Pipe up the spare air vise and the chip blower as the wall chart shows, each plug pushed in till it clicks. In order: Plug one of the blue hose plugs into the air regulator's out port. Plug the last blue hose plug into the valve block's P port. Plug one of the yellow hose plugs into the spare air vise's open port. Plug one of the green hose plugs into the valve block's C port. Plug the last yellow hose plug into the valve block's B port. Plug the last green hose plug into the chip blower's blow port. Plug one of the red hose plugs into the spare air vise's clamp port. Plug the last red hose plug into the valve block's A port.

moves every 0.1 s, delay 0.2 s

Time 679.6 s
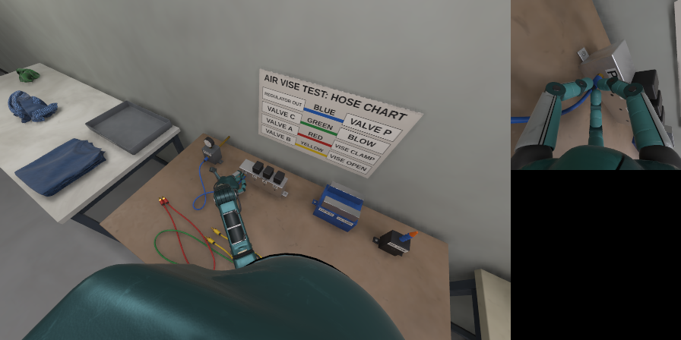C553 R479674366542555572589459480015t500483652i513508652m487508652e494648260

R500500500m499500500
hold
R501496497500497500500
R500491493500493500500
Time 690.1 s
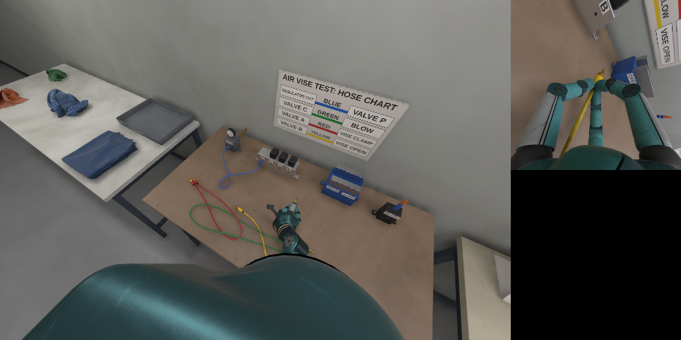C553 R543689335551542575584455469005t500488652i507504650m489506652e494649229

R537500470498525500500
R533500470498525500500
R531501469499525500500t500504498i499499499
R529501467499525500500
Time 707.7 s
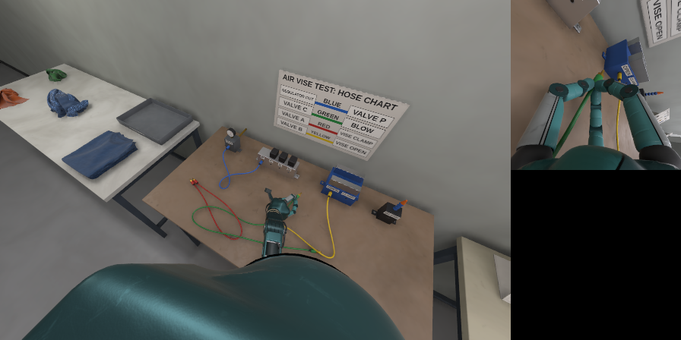C553 R537690353566536566574453452004t500488653i506503651m490506652e501650242

R463499540498483501500t500506497
R462500540496487502500
R463502540494492504500t500505498i499500500m504498498
R465503540493496505500
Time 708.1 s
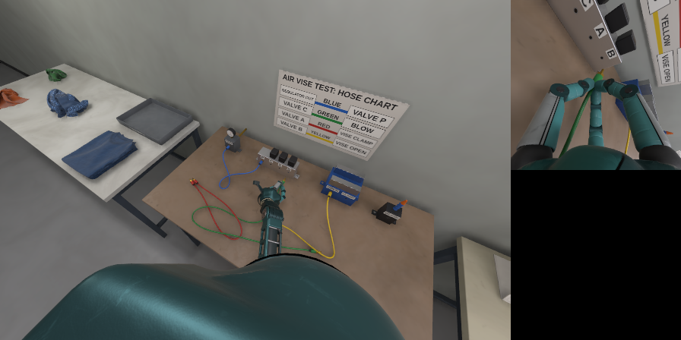C553 R522690370548538579584453472003t500489653i505503650m490506652e502649255

R471503536492500505500t500504498
R477502529492503504500i501500500m503498499
R484502519494503503500
R490501512496502503500t500503499i501501501m503499499
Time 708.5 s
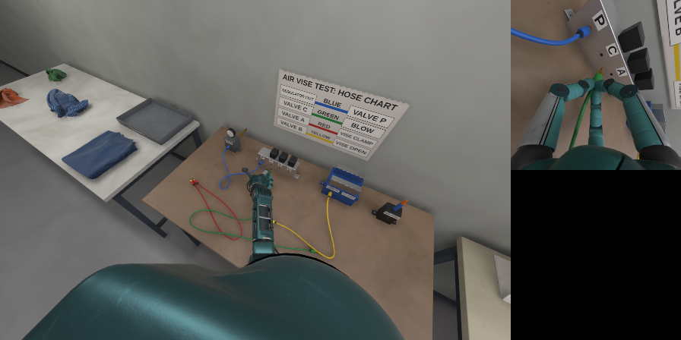C553 R509691385544549575587456477004t500489653i506503651m489506652e500644273

R496500505
hold
hold
hold
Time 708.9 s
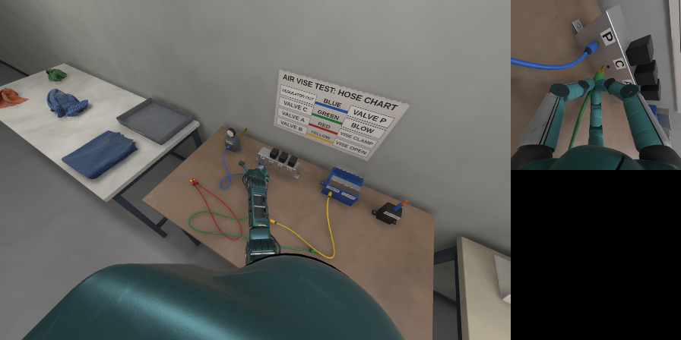C553 R506692389544553572588458477005t500489653i507504652m489506653e499642278

R502500503497508502500
R504500506494514504500
R504499509495514504500m503498499
R504500507496510503500
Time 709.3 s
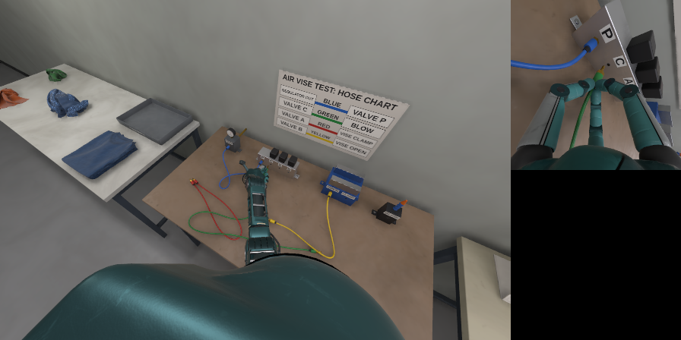C553 R508692390550557566586459470005t500489653i507504652m489506653e498640282

R504500506i501500500
R504499505499502501500
R504500504
R504500504500500500500
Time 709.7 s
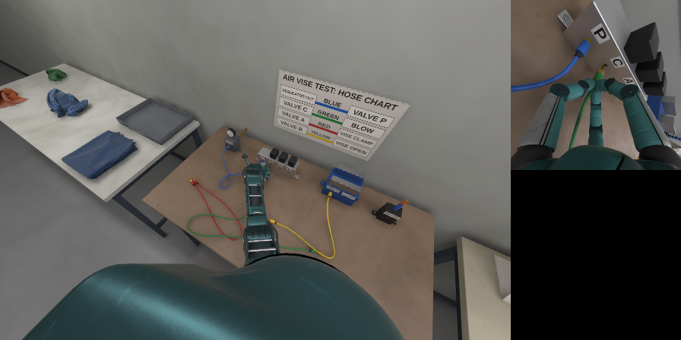C553 R509692392554561559584460464005t500489653i507504652m489507654e498636287

R504499505500497500500
R504496507500493500500
R505497509501492500500
R507499510501492500500
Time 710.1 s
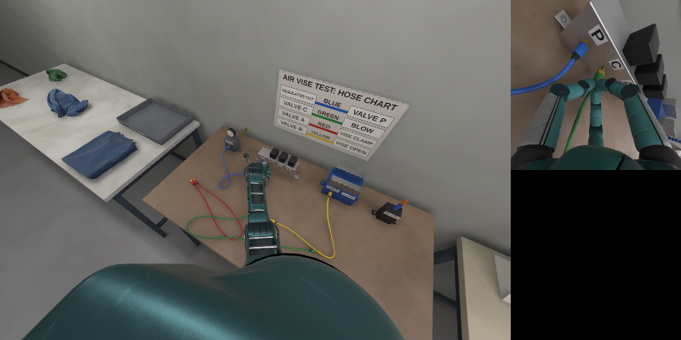C553 R511692394551561560586460468005t500489653i507504652m488507654e499636289

R508500510501494499500
R508500510501496499500
R510500512
R511500514
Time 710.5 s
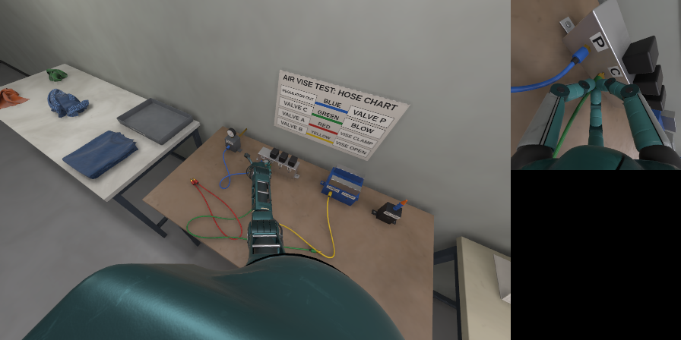C553 R512692397545561565588460475005t500490653i507504652m489506653e502635291

R511500514
Rt500502500i499499500
Rt500503499i497499499m506497498
Rt500504499
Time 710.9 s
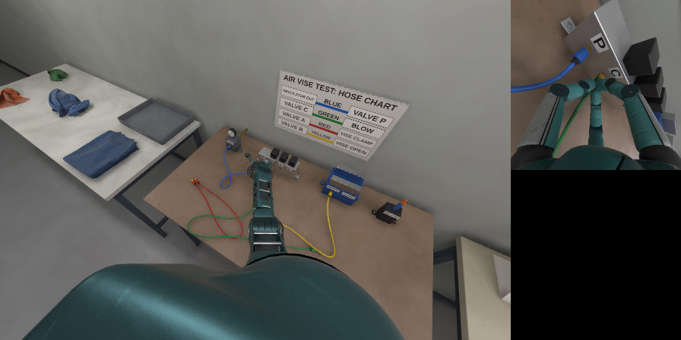C553 R513692398545562565589460476005t500490652i507504652m488507653e503634293

hold
R511499513
hold
R510499514
hold
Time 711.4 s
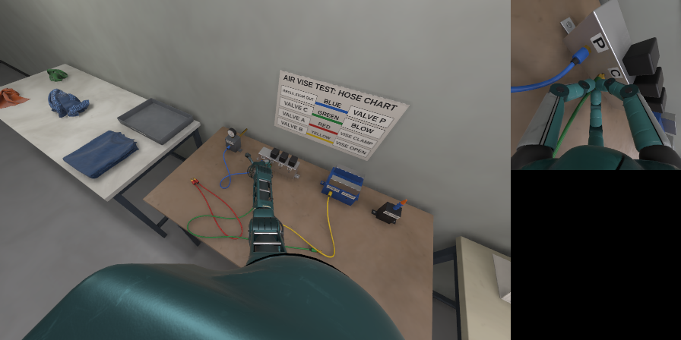C553 R513692398545562565589460476004t500490652i507504652m488507653e503634293

Rt500503499
R510500512i499499499m505497498
hold
R509501512
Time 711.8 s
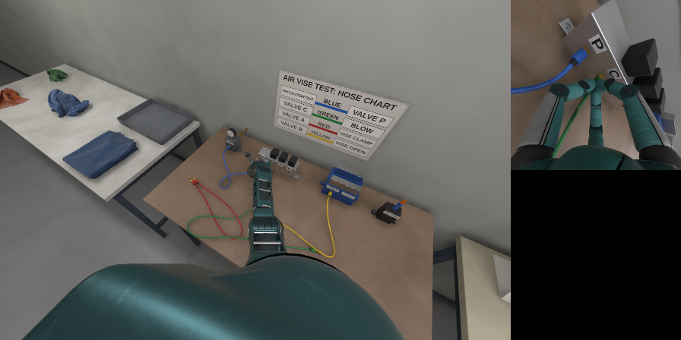C553 R513692398545562565589460476004t500490652i507504652m488507653e503634294

Rt500504499i498499499m506497497
R507502509t500505499i497498499m508496497
Rt500505498i496498498
hold
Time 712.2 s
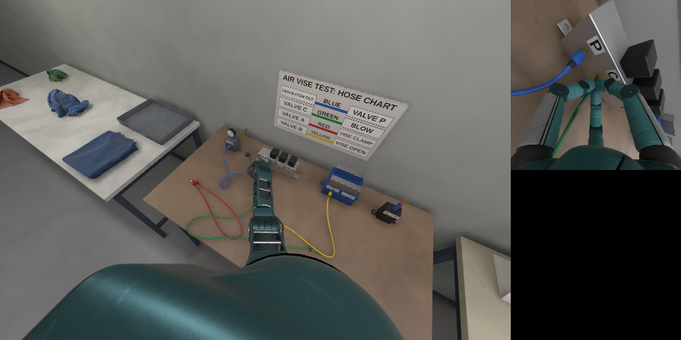C553 R513692398545561565589460476004t500490652i506504651m488507653e502633294

Rm507496497
R507502508
R504502503m508495496
R500502498
R500502498
R500501497
